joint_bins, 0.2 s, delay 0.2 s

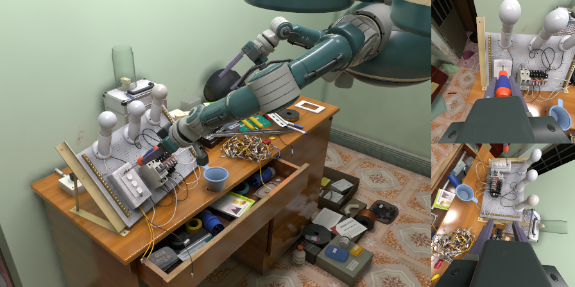R joints 53 8 -57 88 -137 64 128, 439 96 431, 44 57 -69, 75 19 63, 42. L joints 24 82 -59 89 -153 15 -106, 403 466 336, 73 13 -67, 27 -96 11, 25. Torso joints 683. Camera -317 1025 909, 56 -65 -51, -75 -66 0

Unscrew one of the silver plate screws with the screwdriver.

128 128 128 128 128 128 128 135 129 127 126 126 120 126 108 0 128
